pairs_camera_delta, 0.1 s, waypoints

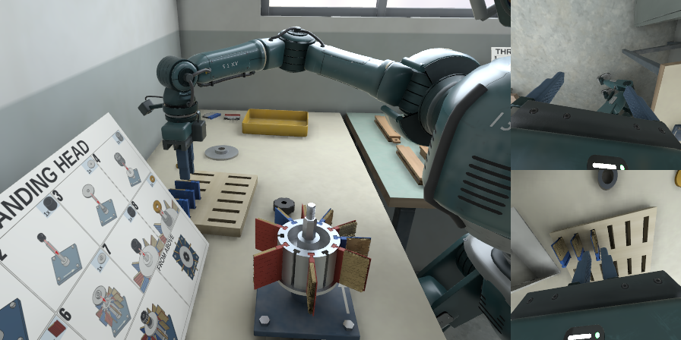R -148 2 787, 0 89 47, 15 -46 87, 19. L 487 281 59, 0 89 45, -90 -19 39, 110. Base. Camera 449, 0 -89 -45

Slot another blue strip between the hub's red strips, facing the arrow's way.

R: position x=+1 y=+18 z=+9 | L: position x=+0 y=-1 z=+0 | base forward=+0 left=+0 turn_left=+0.0
